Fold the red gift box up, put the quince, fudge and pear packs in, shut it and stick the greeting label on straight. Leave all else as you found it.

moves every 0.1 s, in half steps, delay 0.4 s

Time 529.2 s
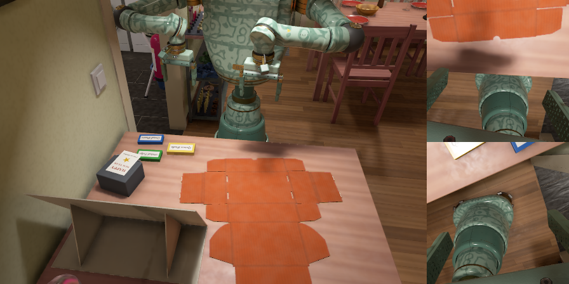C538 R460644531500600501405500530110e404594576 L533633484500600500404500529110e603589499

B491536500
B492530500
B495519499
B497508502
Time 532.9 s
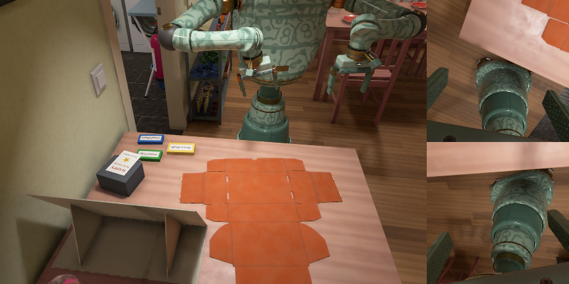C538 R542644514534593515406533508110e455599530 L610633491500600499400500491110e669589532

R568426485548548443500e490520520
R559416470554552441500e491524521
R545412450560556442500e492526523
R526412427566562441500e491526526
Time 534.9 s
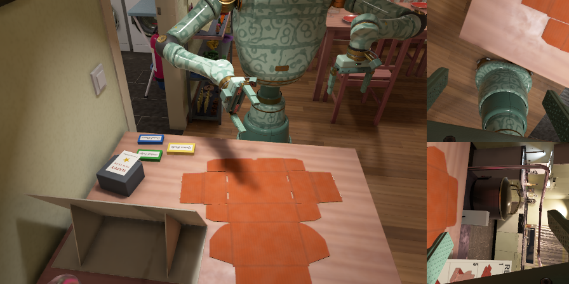C538 R516637445530535411510406466110e448612545 L610633491500600499400500491110e669589532

R437562543551572461500e500486490
R448554547547568466500e500488490
R456544549542564472500e501488492
R462534547538558478500e501490492
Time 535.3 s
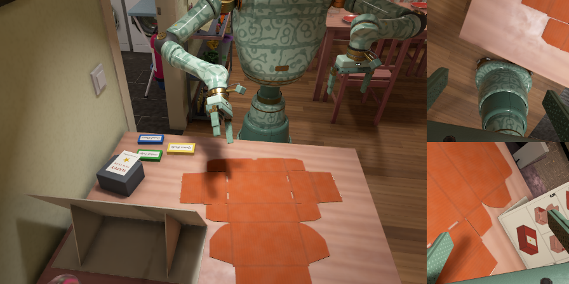C538 R498655448507568427449440439110e448608543 L610633491500600499400500491110e669589532

R471526545533552481500e500490493
R476520542528546485500e499492496
R481514538525540490500e501492494
R483508532521534492500
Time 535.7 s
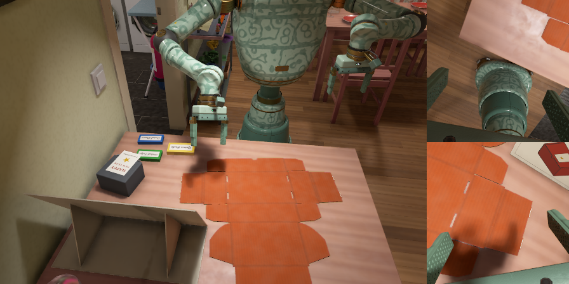C538 R488666458495588453413473459110e448606542 L610633491500600499400500491110e669589532

R489506525517528493500
R491504521514522495500
R493502515509514499500
R497500510
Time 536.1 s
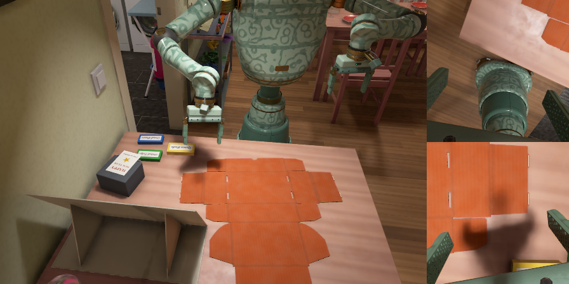C538 R483670466492596473402488486110e448604541 L610633491500600499400500491110e669589532

R501500504502502499500
hold
hold
L478532479496502498500
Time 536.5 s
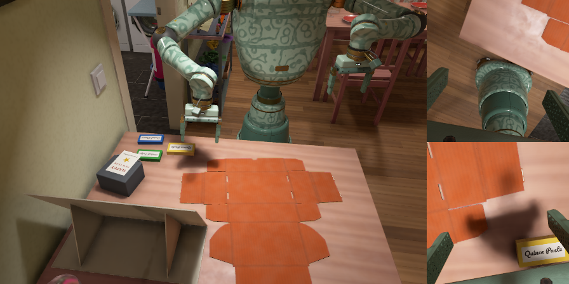C538 R481670470491598482400491499110e448604540 L610633491500600500400500491110e669589532

L454564457491506494500
R499500498 L441582446488506494500
L440582444486506495500
L443582448486506495500
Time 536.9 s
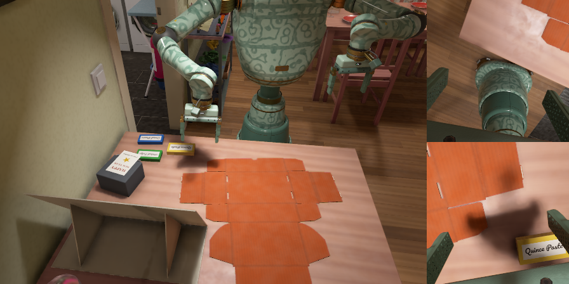C538 R481671470492598483400492499110e448604540 L610634490500600499400500491110e667590531

L443582448485506493500
L441580446485506493500
L445576448488508494500
L464550467492506496500
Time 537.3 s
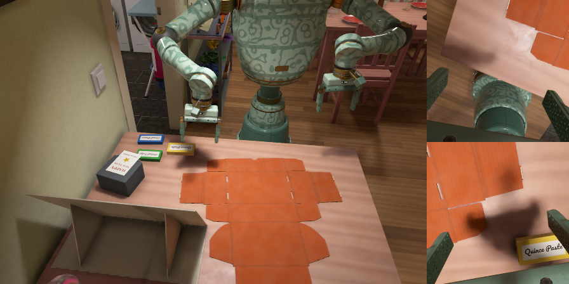C538 R481671470492598483400491499110e448604540 L598650479504600492400504495110e652601526

L486518488494502499500
hold
hold
L500502500
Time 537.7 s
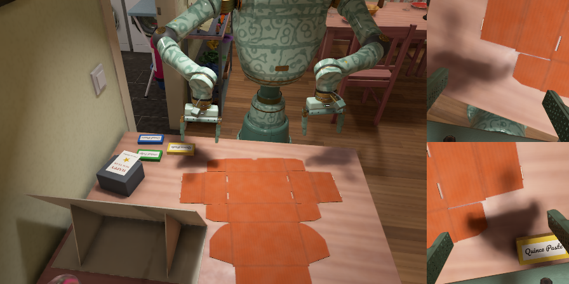C538 R481671470492598483400491499110e448604540 L587666469509598485400509499110e636608525

R500510500e500512500 L500510500e498520504
R501528502e500532500 L498526501e498542501
R501544502e500552500 L501544502e500558500
R500554500e500556500 L500554500e500562500
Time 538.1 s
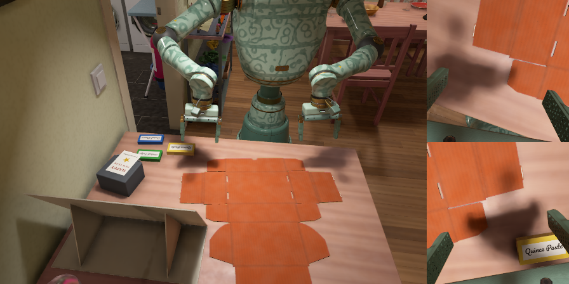C538 R481670470492598483400491499110e448604540 L586667468508598483400509499110e636609525

R500552500e499552498 L500552500e500558500
R500544503e499548498 L500542500e502552496
R498534501e496544498 L501536502e504550495
R500532500e495542496 L500532500e505548494
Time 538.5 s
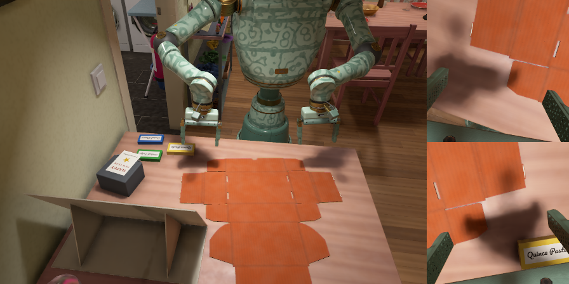C538 R481677470492598483400492499110e448613540 L586674468508598483400508499110e635619525

R500522500e493536497 L500522500e507542493
R500506500e494520502 L500506500
hold
hold
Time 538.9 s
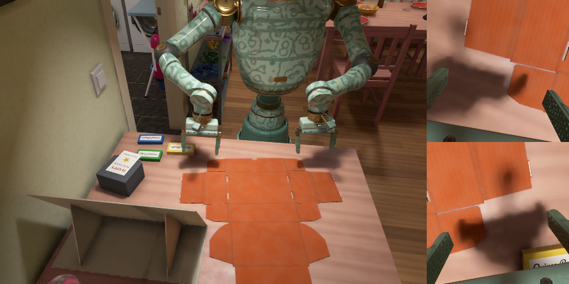C538 R481687470492598483400491499110e447622540 L586684468509598483400509499110e636630525

hold
hold
R503512500500500500460 L500512503500500500460
R505522504500500500460 L499524506500500500460
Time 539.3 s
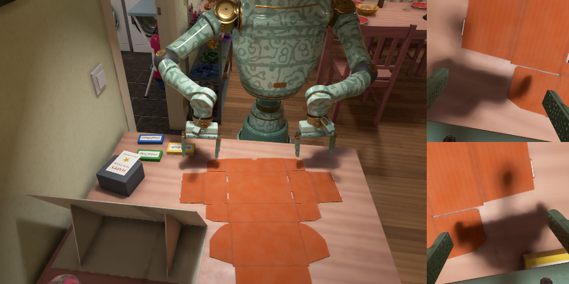C538 R481688470492598482400492499110e446625540 L586685468508598483400508499110e637633524

R504528505501502502460 L497530507500500500460
R502528503501502502460 L496528505500502500460
R504528502498500501460 L496528505500502500460
R504526502498500501470 L498528504500500500460
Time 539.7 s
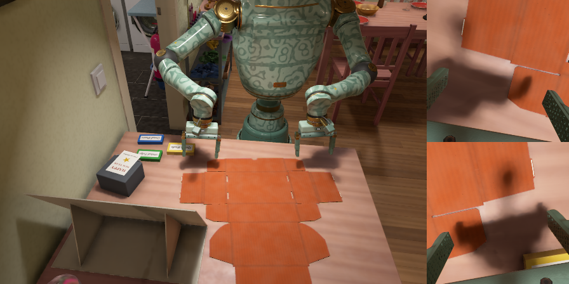C538 R481690470492598483400492499080e447626540 L586687468509598483400509499092e636634524

R502526503 L498530504
R504526502 L498528504
R504528502 L497528502
R504526502 L497526502
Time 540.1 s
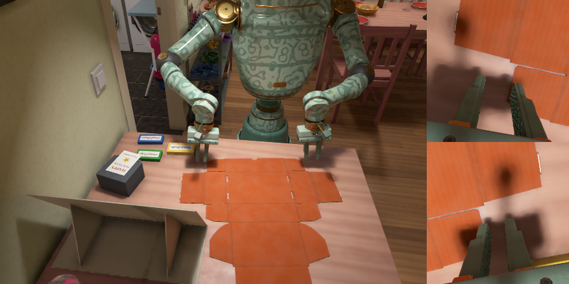C538 R482696471491598483400491500001e448629540 L586693469509598483400509500015e635636526

R501522502 L497522502
R500516500 L498516501
R503512500 L500510500
hold
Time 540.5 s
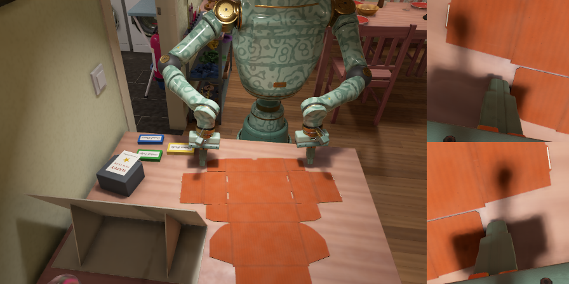C538 R483702471491598483400491500000e450631540 L585699469509598483400509500000e633639527

hold
R510510500 L489504498
R520506500 L482506498
R524506500500500497500 L479504498
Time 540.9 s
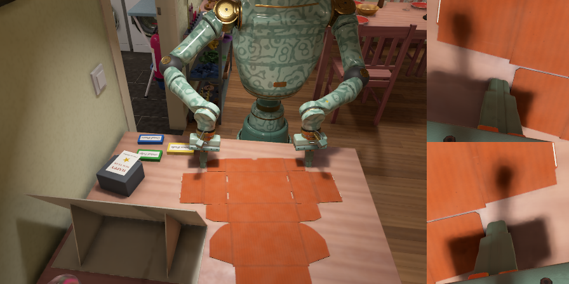C538 R483703471490598482400490500000e450632540 L585702470509598483400509500000e633639527

R522500499 L482500498498500501500
R514486499 L487486499
R514472499 L487470499
R517462500 L486462501
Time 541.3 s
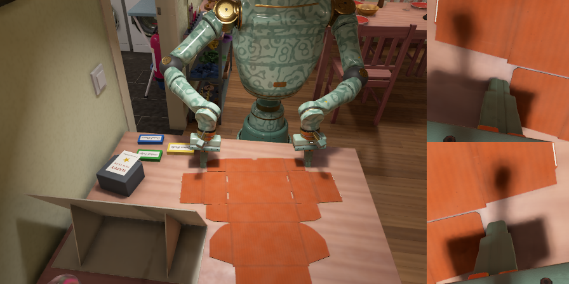C538 R484703471490598482401489500000e451632539 L583702470509598483400509500000e631639527

R518468502 L485468503
R503486500500500493500 L497488502500502507500
R487506499501500487500 L511506502501502512500
R483524500499500486500 L516524501501500514500
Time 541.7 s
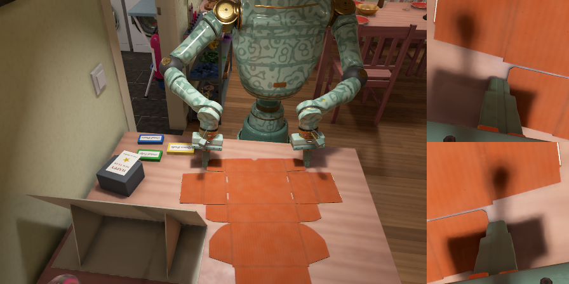C538 R485700471489598483401489500000e450631539 L583698469511598483401511500000e631638526

R491532501499500486500 L510532503499500516500
R506526501499500486500 L494526502499500516500
R517510500499500486500 L486510501499500516500
R516488501499500481500 L484486499500500517500
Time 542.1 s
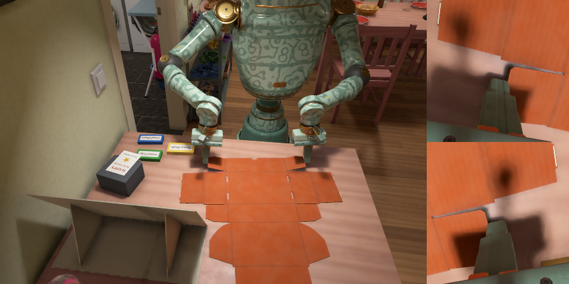C538 R484698471494598483400494500000e449630541 L583697469505598483400506501000e635639527

R516470501500498476500 L484470502499500523500
R523458501500498473500 L475458503500500527500
R534456503500498476500 L469456505501502526500
R546458502499500481500 L458458503501502519500
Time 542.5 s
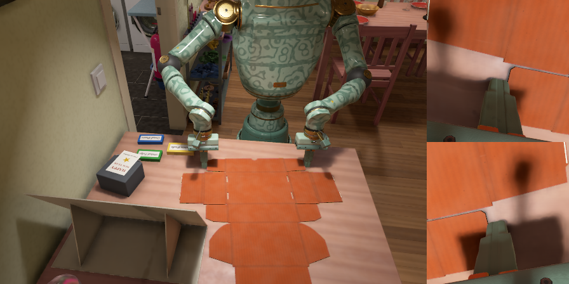C538 R485703471504598483400504501000e448631542 L583701469495598482400495500000e638641529

R553466501 L451464503501500512500
R557480501501498494500 L441478503
R550484498 L448484500
R533492501 L467492502
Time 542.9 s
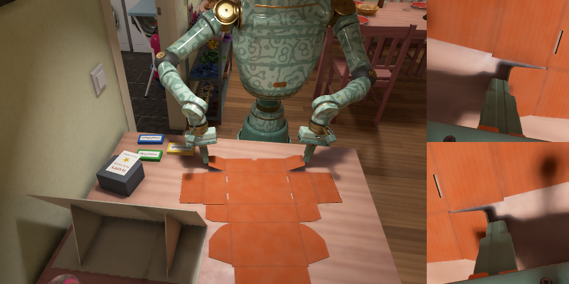C538 R488694471520596482402520501000e445627544 L579693469480596482402479500000e642640530

hold
hold
hold
R527506500 L474504499
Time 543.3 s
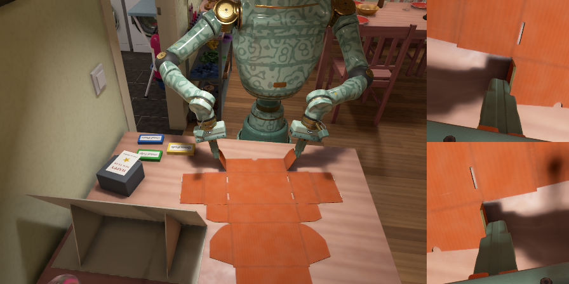C538 R499690471523596483403524500000e448628541 L569689469476596483403476500000e635639528

R552512497 L449512497
R564524496 L437522498
R558534498 L443534499
R546546502 L456544500
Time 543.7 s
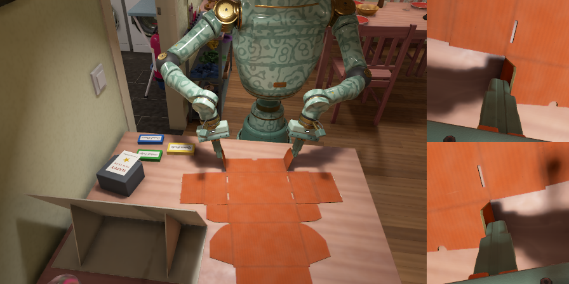C538 R500690471523596482403523500000e448629540 L568689469476596483403476500000e633639527

R531550502 L470548502
R516538501 L484536502
R509520506 L497522507
R522510531 L519508530
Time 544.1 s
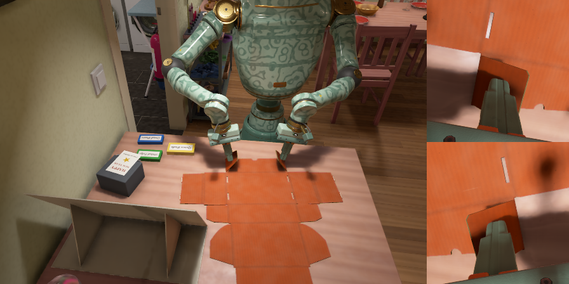C538 R512696470523596483403524500000e456635536 L556694469476596483403476500000e621639527

R542510561 L539508561
R552510579 L549508578e589534527
R551512584 L548508581
R545512586 L541508584
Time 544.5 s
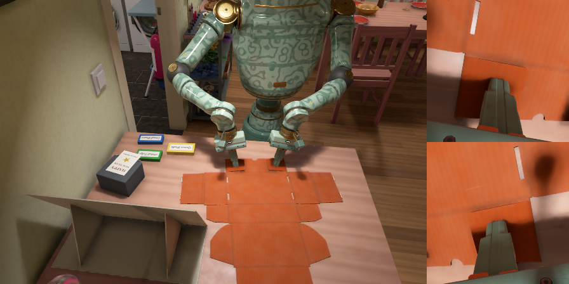C538 R515701471523596482403523500000e457637537 L553700470476596482403476500000e621642529

R534512589 L533508587
R525512593 L524508591
R518506590 L514500588
R517468562505498504500 L502462558502500496500
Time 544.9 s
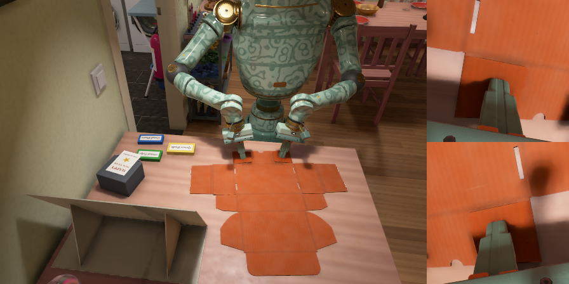C538 R525701486523596481403523500000e455640541 L563700485476595482403476500000e638648535

R515428521503500508500 L493422517501500492500
R504414482499500513500 L499414478499500486500
R490430458496500515500 L513432456497500485500
R468460432493500515500 L533464432491500484500
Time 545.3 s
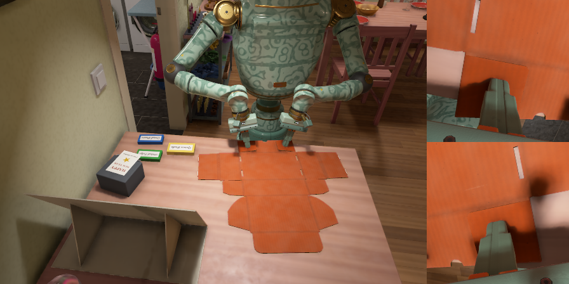C538 R529701503522596482403523500000e453641546 L567699502477596482403476500000e646651540

R451488412489502515500 L549490413488500484500
R436508408488502514500 L562510408488498487500
R427516412485502513500 L572518411486498488500
R423520417484500512500 L576522418485500489500
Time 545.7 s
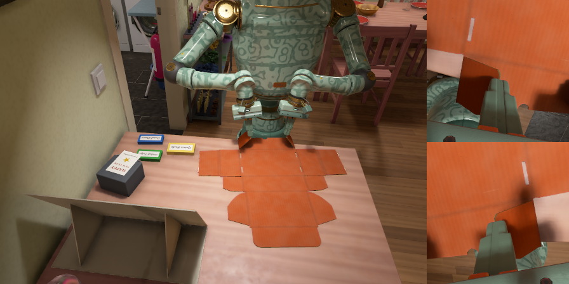C538 R529685498514597480401514500000e455635537 L568684497485597480401485500000e643642531

R423524420484500512500 L578524420485500489500
R428526417484500512500 L570528415485500489500
R435528409485500513500 L563530410483500487500
R446528404485500513500 L554530404485500486500
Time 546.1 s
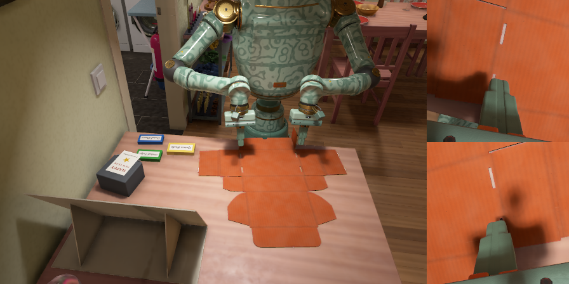C538 R516688480504596472400504500000e454633537 L581686478495596471400495500000e647639531

R456526408488500514500 L545526408488500487500
R472516441491500509500 L526516440491502491500
hold
L502498499497500500500
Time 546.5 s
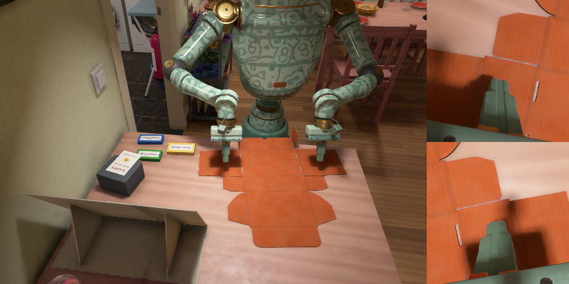C538 R502694461496593462400496500000e457635535 L595692460503592462400504500000e646638529

hold
R500500500
hold
R502510499 L497510500
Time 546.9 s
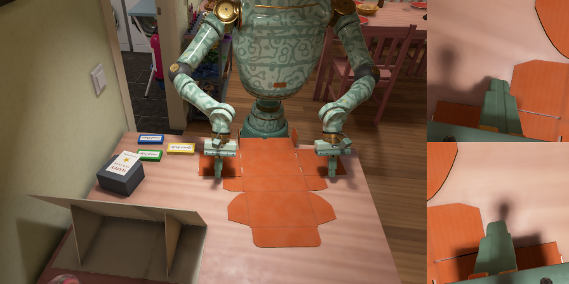C538 R497697451492590458400491500000e460635533 L600695450508590458400509500000e642637528

R506526495 L496526495
R508534494 L494536495
R506530495 L493530497
R507518500 L493516500
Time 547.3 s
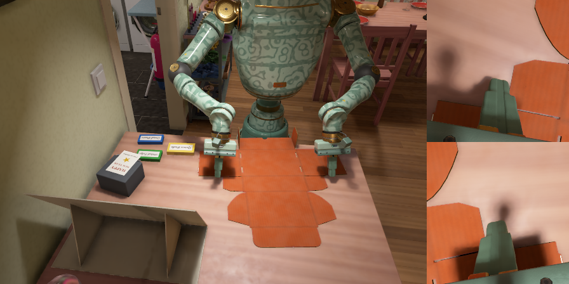C538 R497697451492590458400491500000e460636533 L600695450508590458400509500000e642637528

R514506502 L487506502
R518504502 L481506501
R520504500 L478504501
R514494499 L483494500
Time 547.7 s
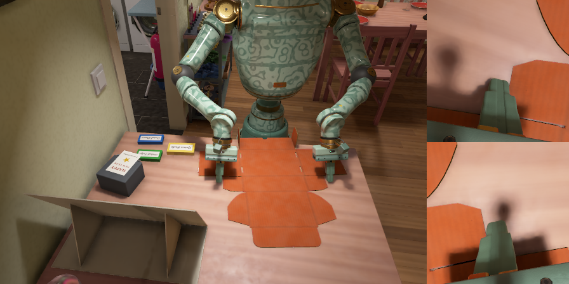C538 R498703450492590458400491500000e463638532 L599701449508590458400509500000e638638528

R513478501 L486478501
R514464499 L486464501
R518462502 L482462503e506484491
R511476502 L488476504
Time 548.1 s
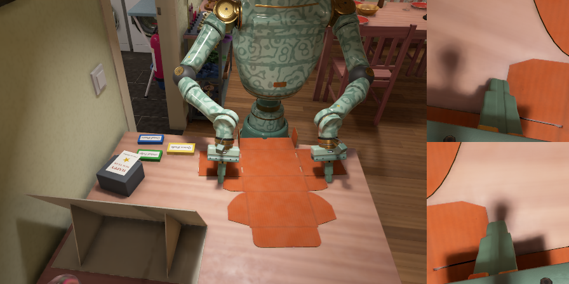C538 R500703450491590458401490501000e464639532 L598701449510590458401510499000e637639527

R493496500500498490500 L506498501500502510500
R483516500501498487500 L516516501499500513500
R486528501499500486500 L516528501501500514500
R498530501499500486500 L501528502501500514500
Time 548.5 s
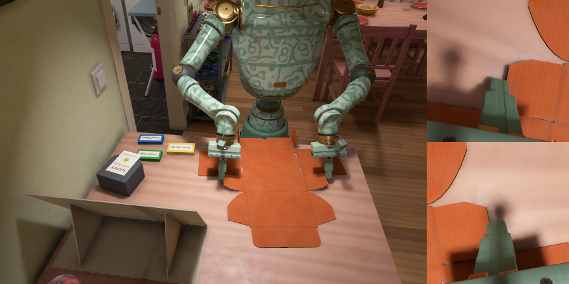C538 R501697450490590458401490501000e463637531 L597695449509590458401510499000e638636526

R511518502499500486500e496500505 L488520501501500514500
R516498501500500483500 L483498500500500517500
R513478501499500478500 L487478502499500523500
R521464502500500476500 L482464503499502526500
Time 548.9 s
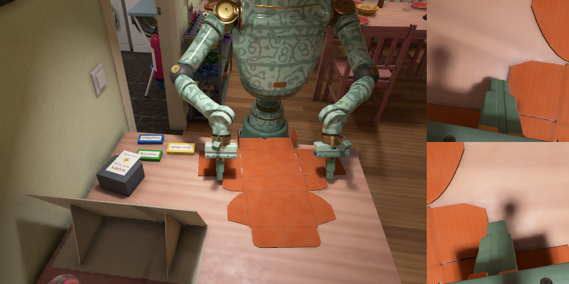C538 R498701450498591458400498500000e461638533 L599699449502591458400502500000e642638528

R528456502499498474500 L475456503499502526500
R538454502499498478500 L462456502501500522500
R546460502501500484500 L452460502501500514500
R556472502 L442472502501502509500
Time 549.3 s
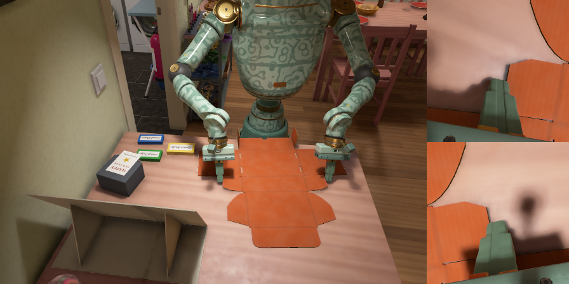C538 R500700450509590458401511500000e458636535 L597698449490590458401489499000e646639530

R558484498 L443482499
R544490500499498498500 L458488500
L477492502
R506496501 L494498502
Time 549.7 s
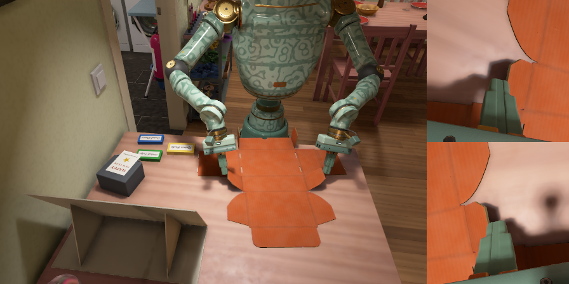C538 R507691450521588458403523501000e458634534 L590690449479588457403477500000e645638529

hold
hold
hold
hold
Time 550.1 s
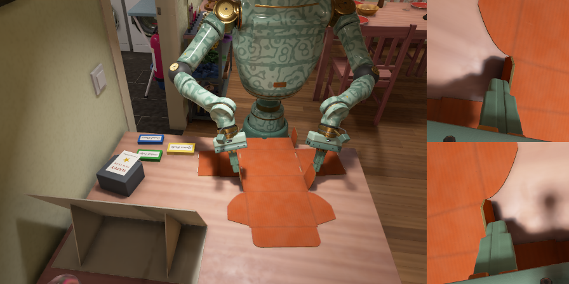C538 R514689450522588458403524500000e460635532 L583688449478588458403476500000e641637527

R501498502
hold
hold
R526504501 L474504501
R550512501 L447512501
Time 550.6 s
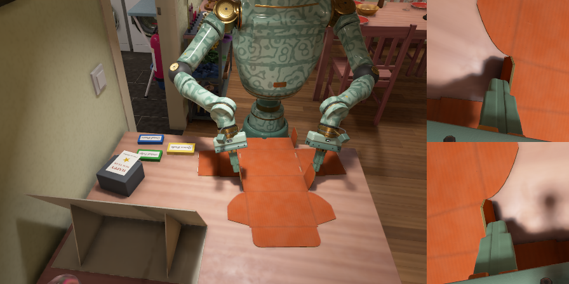C538 R514689450522588458403524500000e460635532 L583688449478588458403476500000e641637528

R560524501 L434522501
R556536502 L441534500
R546546502 L454544501
R533550501 L467548502
